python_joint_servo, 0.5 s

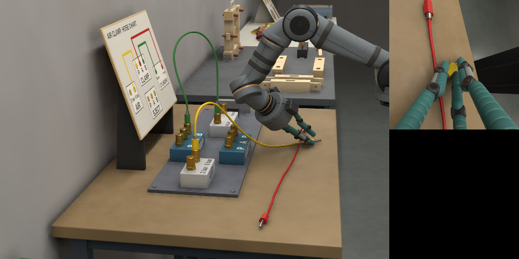R joints -32 32 56 95 -58 91 -136, 419 -67 21, -60 -51 -62, -47 -40 79, 20. Torso joints 718. Base. Camera 393 1828 620, 19 -94 -29, -98 -19 -2
arm.servo_j([-0.555, 0.552, 0.969, 1.657, -1.021, 1.580, -2.374])
arm.gripper.move(0.020)
torso.move(0.718)
base.move(0.000, 0.000, 0.000)

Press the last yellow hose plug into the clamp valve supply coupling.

arm.servo_j([-0.622, 0.606, 0.753, 1.673, -1.040, 1.677, -2.418])
arm.gripper.move(0.000)
